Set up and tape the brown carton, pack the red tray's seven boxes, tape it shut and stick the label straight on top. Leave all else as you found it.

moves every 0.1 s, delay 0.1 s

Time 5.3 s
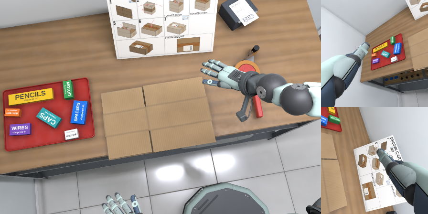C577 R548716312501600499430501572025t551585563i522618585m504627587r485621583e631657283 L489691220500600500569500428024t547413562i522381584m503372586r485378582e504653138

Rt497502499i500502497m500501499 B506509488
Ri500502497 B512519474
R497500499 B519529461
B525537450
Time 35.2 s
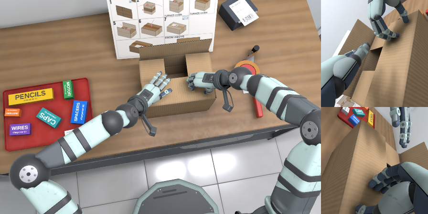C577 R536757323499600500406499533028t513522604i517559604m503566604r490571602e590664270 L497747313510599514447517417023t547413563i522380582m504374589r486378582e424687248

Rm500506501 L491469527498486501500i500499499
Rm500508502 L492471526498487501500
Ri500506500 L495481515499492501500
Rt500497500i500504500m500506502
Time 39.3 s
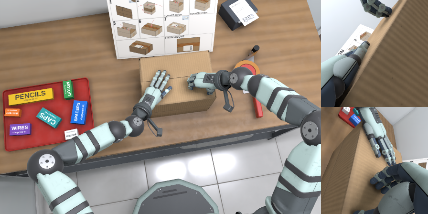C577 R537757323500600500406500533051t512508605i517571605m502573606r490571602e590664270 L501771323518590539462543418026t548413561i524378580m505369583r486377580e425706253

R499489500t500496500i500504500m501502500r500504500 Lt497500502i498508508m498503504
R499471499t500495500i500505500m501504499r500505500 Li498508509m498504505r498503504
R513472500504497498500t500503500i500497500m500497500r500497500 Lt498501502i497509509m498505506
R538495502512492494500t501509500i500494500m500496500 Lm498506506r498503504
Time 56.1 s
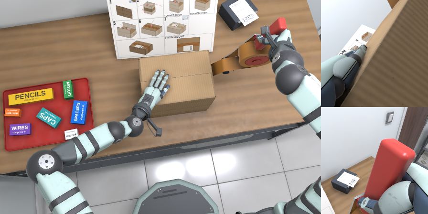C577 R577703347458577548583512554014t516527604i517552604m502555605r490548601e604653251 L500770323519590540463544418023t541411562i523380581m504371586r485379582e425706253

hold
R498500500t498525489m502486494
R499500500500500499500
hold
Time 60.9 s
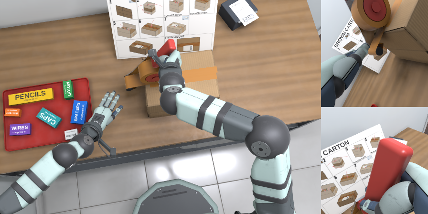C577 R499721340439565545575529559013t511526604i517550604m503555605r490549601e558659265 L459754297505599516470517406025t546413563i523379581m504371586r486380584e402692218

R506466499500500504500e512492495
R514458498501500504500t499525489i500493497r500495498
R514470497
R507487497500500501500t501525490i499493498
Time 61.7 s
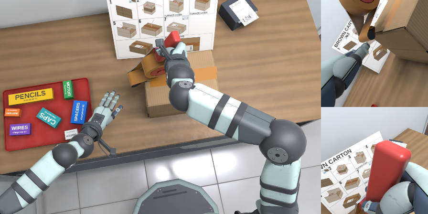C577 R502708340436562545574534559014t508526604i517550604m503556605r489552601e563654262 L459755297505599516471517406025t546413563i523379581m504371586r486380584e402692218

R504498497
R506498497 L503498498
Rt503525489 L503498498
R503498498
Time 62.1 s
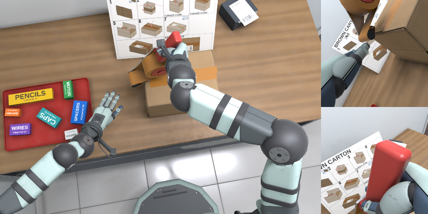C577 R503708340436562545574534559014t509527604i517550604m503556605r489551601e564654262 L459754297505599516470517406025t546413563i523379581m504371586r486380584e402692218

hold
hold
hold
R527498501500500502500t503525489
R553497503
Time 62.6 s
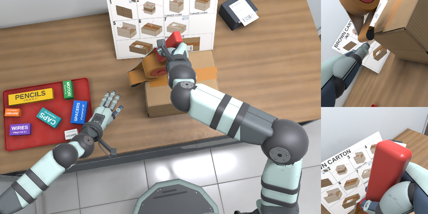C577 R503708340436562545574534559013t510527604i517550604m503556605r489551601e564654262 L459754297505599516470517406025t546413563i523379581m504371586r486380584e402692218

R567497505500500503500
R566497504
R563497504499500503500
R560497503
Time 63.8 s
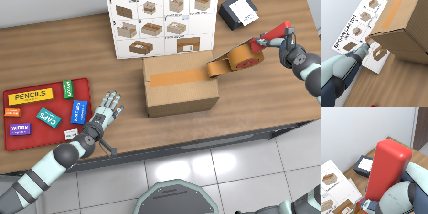C577 R579706347430556544570542558013t511527604i517550604m503555605r490550601e623666248 L460754297505599516470517406025t546413563i523379581m504371586r486380584e402692218

R536546502497497503500
R536546503497497503500
R536546502497497503500
R535545501497497503500
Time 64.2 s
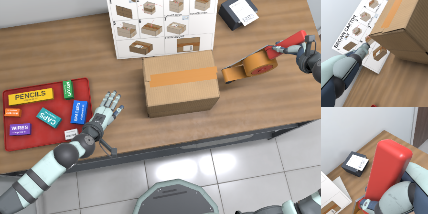C577 R596724349426555539565547559013t512527604i517550604m503555605r490550601e632678247 L460754297505599516470517406025t546413563i523379581m504371586r486380584e402692218

R535545501497497503500
R532542500498496501500
R517522496503488495500
R499500492508478489500
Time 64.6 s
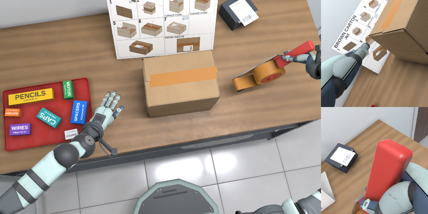C577 R611744350422554532561552560013t512527604i517550604m503555605r490550601e636688249 L460754297505599516470517406025t546413563i523379581m504371586r486380584e402692218

R489488489510474486500
R487487487510473485500e499495499
R488487487510473485500
R490490489510473485500
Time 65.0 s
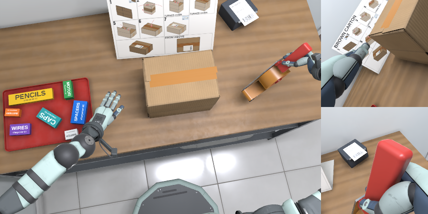C577 R609744346425565513542532585013t512527604i517550604m503555605r490550601e636687248 L460754297505599516470517406025t546413563i523379581m504371586r486380584e402692218

R492492491509471488500
R494495491508469490500
R495497491508469492500
R494497492508469492500
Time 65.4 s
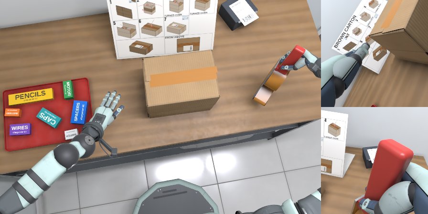C577 R607741342436576495512516598013t513527604i517550604m503555605r490549600e634684249 L460754297505599516470517406025t546413563i523379581m504371586r486380584e402692218

R494498491508469492500
R493497491508469492500
R493497491508469492500r500496498
R493497491508469491500
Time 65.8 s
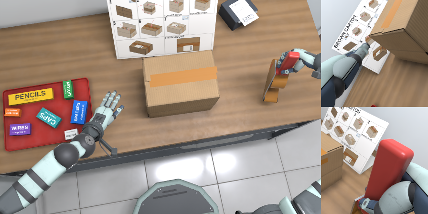C577 R605742338454586476461505592013t514526604i517550604m503555605r490548600e629682256 L460754297505599516470517406025t546413563i523379581m504371586r486380584e402692218

R494501492509472489500
R494505494510475488500
R495507494511476487500
R495507494512476486500t499525489
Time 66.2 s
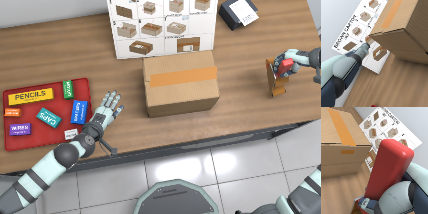C577 R603743335479594473427503568013t515526604i517550604m503554605r490547599e622679261 L460754297505599516470517406025t546413563i523379581m504371586r486380584e402692218

R495507494512477486500
R495508493511477487500
R495508493512476487500
R496508494512476487500
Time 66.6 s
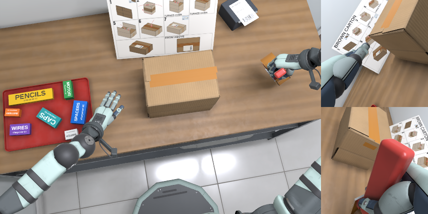C577 R602748333505599486409510540013t514526604i517550604m503554605r490547599e616674263 L460754297505599516470517406025t546413563i523379581m504371586r486380584e402692218

R496508494512476487500
R496511493513477487500
R497522493518480490500e491490498
R499535494524483493500t498526489
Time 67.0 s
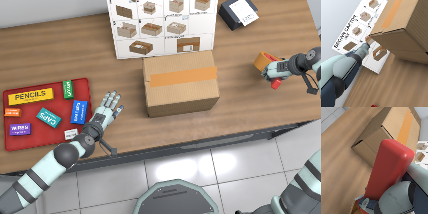C577 R601753332525596509403524508013t514526604i517550605m503554605r490547599e607667264 L460754297505599516470517406025t546413563i523379581m504371586r486380584e402692218

R501542494527485495500
R501543495527485496500
R501544495527484497500
R500545496528484497500
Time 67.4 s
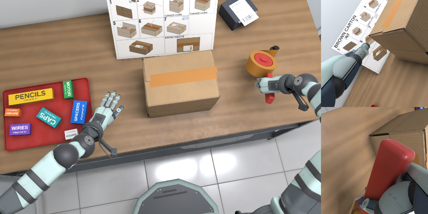C577 R601770331525584548405532495013t514526604i517550605m503555605r490547599e609669264 L460754297505599516470517406025t546413563i523379581m504371586r486380584e402692218

R500545496528484496500
R501544496526486497500e525555508
R502542497517492501500e521555505
R502538498508499505500
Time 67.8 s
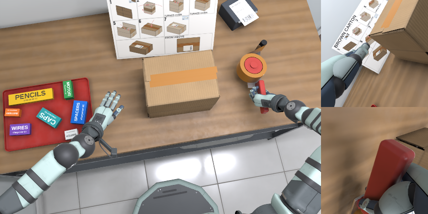C577 R601789331514558580409540486013t514526604i518550605m504555605r490548599e618686269 L460754297505599516470517406025t546413563i523379581m504371586r486380584e402692218

R501527499
R500516498
R499506498
R499500498
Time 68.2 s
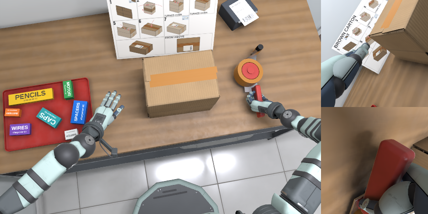C577 R602802331510554583408537487013t514526604i518550605m504555605r490548600e621701270 L460754297505599516470517406025t546413563i523379581m504371586r486380584e402692218

Rt498526489i499493498r501497499
R499498499501500501500
hold
R500498499502500501500
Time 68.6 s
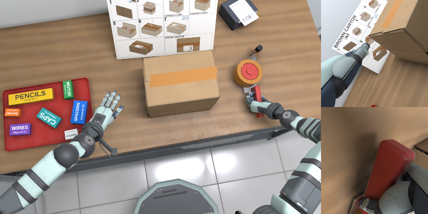C577 R602802331510554583408536487014t514526604i517550605m504555605r490548600e621702270 L460754297505599516470517406025t546413563i523379581m504371586r486380584e402692218

hold
hold
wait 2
R498497499
R497497499t497525489r500497499
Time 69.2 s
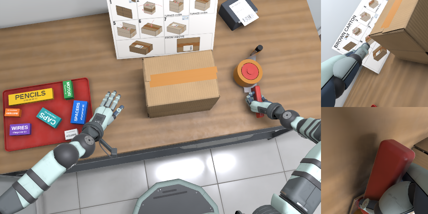C577 R602802331510554584408536488014t514526604i517550605m504555605r490548600e621702270 L460754297505599516470517406025t546413563i523379581m504371586r486380584e402692218

hold
hold
hold
R499498499500500500500t498516495i500495499m501490496r500498499
Rt500503500i500499500m500498500r500499500
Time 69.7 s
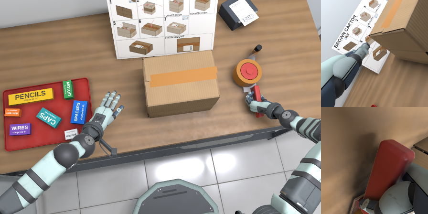C577 R601802331510554584408536488014t513526604i517550605m504555605r490548600e621702270 L460754297505599516470517406025t546413563i523379581m504371586r486380584e402692218

Rt500499500i500501500m500501500r500501500
hold
Rt499500499i499500499m500501499r500501500
Rt499500499i499499499r500501500
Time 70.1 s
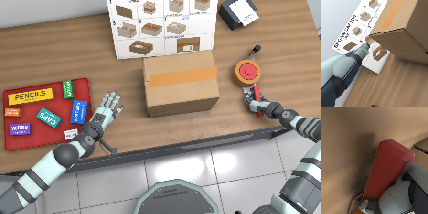C577 R601802331510555583408536487018t514524605i518554606m504556605r490549600e621702271 L460754297505599516470517406025t546413563i523379581m504371586r486380584e402692218

Rt499497499i499501499m500504500r500504500
Rt499492500i499507499m500507500r500507501
Rt499487500i499511499m500510500r500514501
Rt499486500i499513499m500511500r500514501
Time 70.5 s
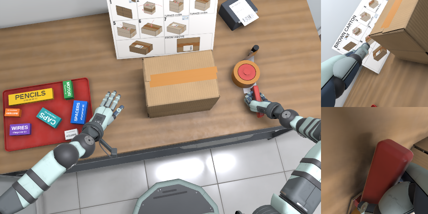C577 R601802331510554583408536488023t513522604i518557605m504558605r490552600e621702271 L460754297505599516470517406025t546413563i523379581m504371586r486380584e402692218

Rt500492500i500508500m500507500r500511501
Rt500498500i501502500m500502500
R500494499i501499501
R500477498e495480501
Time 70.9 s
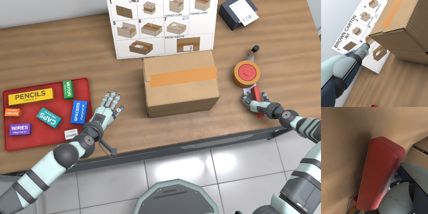C577 R601802331510554584408536488048t512509604i517569604m504570605r490567602e621702270 L460754297505599516470517406025t546413563i523379581m504371586r486380584e402692218

R500463498e493466498
R499457499
R499464498
R500480499
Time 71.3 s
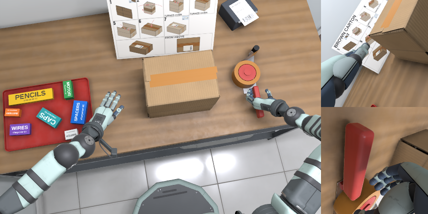C577 R601791331510554584408536488046t512510604i518568605m504569605r490568602e619690269 L460754297505599516470517406025t546413563i523379581m504371586r486380584e402692218

R500494499
hold
hold
hold
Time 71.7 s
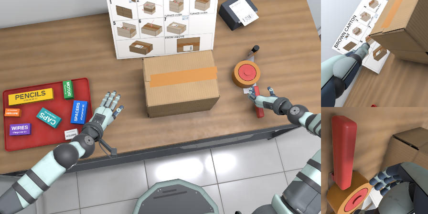C577 R601784331510554584408536488046t512510604i518568605m504569605r490568602e619685267 L460754297505599516470517406025t546413563i523379581m504371586r486380584e402692218

R490481505493510507500i500501500m500501500r500502500
R481463512485520513500t500496500i500505500m500504500r500505500
R477455515481524516500t500492500i500508500m500508500r500508500
R478456514480525516500t500490500i500510500m500510500r500510500
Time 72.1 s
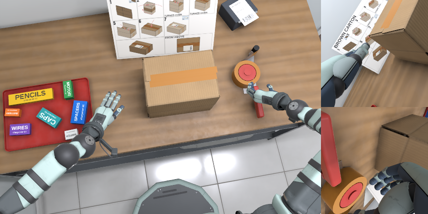C577 R599779333514560578404529495046t512510604i518568605m504569605r490569602e616678266 L460754297505599516470517406025t546413563i523379581m504371586r486380584e402692218

R478456515480525516500t500491500i500508500m500508500r500508500
R479457515481525516500r500505500e487480493
R480457515481525516500e490486495
R479460516481524516500e489491500 L505499498499499500500
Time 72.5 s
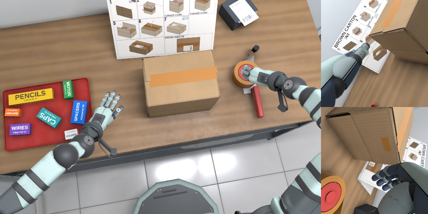C577 R588759340521586546405508529069t512499604i518580606m504580605r490580602e609666262 L459754297505599516471517406025t546413563i523379581m504371586r486380584e402692218

R468476520484521514500 L527497490494496501500
R457494524488517511500 L550495482488492502500
R452503527489515510500 L563495479485490503500
R453505527489514510500 L565496479485490504500
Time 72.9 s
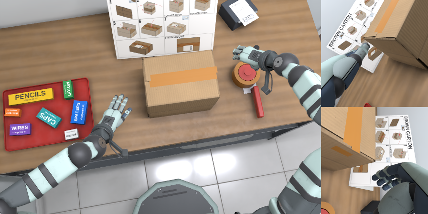C577 R576749346514597521416500554070t512498604i518580606m504580605r490581602e602665266 L467754293504599510474511404025t546413563i523379581m504371586r486380584e409684228

R452504525490514509500 L564495477485490503500
R454504521491513508500 L558497477486490502500e569477533
R470512511494508505500 L536509484491494501500e545497524
R488523502498503502500 L512523493e519513518
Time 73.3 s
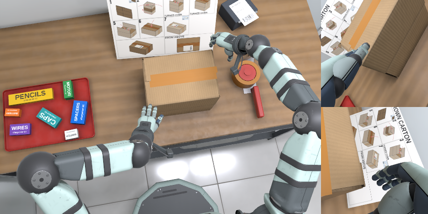C577 R553752359502600501431501572070t512498604i518580606m504580605r490581602e588674277 L496753283499599485491485402025t546413563i523379581m504371586r486380584e439668247

R497529499 L500530499e506518514
R498527497 L498528501500500500500e503519513
R496517494 L499517504
R495505489501501500500 L496506507501501500500
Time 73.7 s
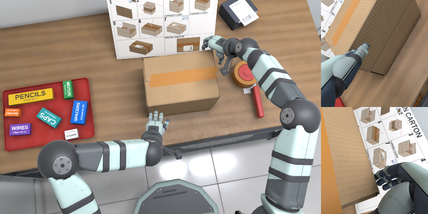C577 R550763359501600499433501574070t512498604i518580606m504580605r490581602e586681281 L499764282499598482492482402025t546413563i523379581m504371586r486380584e445673254

R500499482501506500500 L484500511501506500500
R506498476500511500500 L470499515500512500500
R507498474500514500500 L465499520500515499500
R506499474500514500500 L466500523500515500500
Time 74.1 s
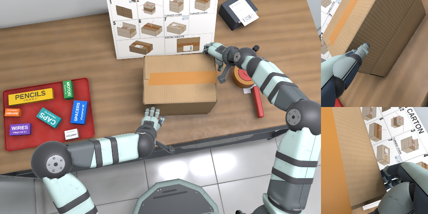C577 R550765353500600500439500579070t512498604i518580605m504580605r490581602e589676278 L493765287497598482484482403025t546413563i523379581m504371586r486380584e437677252

R506500474500514500500 L469500525500515500500
R506500473500514500500 L473500527500515500500
R504499472500514500500 L476500529500515500500m500499499e489512497
R501499472500514500500 L479499530500515500500e496511502
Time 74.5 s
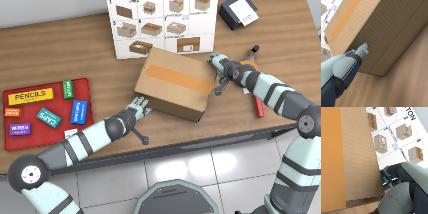C577 R553765344500600500455500589070t512498604i518580605m504580605r490581602e592669273 L481765297494598483465482408025t546413563i523379581m504371586r486380584e425681246

R498500473500514500500 L482499531500515500500m500499498e503509507
R497500473499514499500 L484499532500515500500m500500499
R496500473499514499500 L488500533501515500500m500499498
R494499473500514500500e486493497 L492500533501515500500m501499499
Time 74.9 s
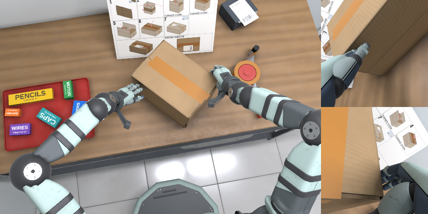C577 R553765332500600500475500597070t512498604i518581605m504580605r490581602e590663269 L472765311490598484446482418025t546413563i523379581m503371586r486380584e426685248

R492499473500514500500 L495499534500515500500
R491500473500514500500 L498499534500515500500
R489500474500514500500 L501499534501515500500
R487500475500514500500 L503499532501514500500
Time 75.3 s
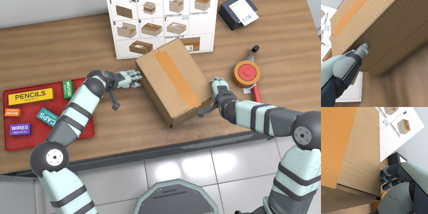C577 R550765319500600500499500600070t512498604i517580605m504580605r490581602e582659268 L469765328487598487427482435025t546413563i523379581m504371585r486380584e436688256

R487499478500512500500 L505499528501513500500
R488499481500511500500 L506499523501511500500
R491500484500509500500 L506498518501509500500
R499500486500505500500 L501497509501506501500
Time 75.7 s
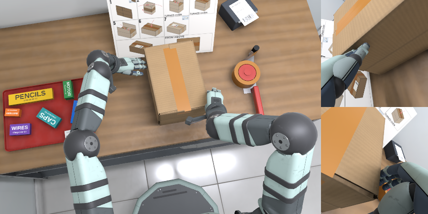C577 R544764310500600500517500598070t512498604i518580605m504580605r490581602e569657266 L470766341485598490415482450025t546413563i523379581m504371585r486380584e453698265

R506497489 L496495501
R506485493 L495485497m500500501
R503474496 L497474496
R501469497 L498469496
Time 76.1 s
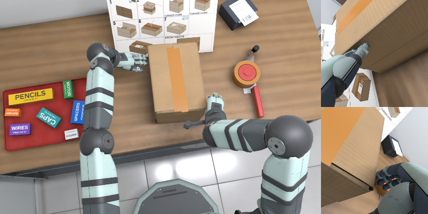C577 R545762306500600500522500598070t512498604i518580605m504580605r490581602e568655263 L470763344484598492413482455025t546413563i523379581m504370585r486380584e459702267

R501472497 L499471497
R501483499 L500483497
L500494498
hold
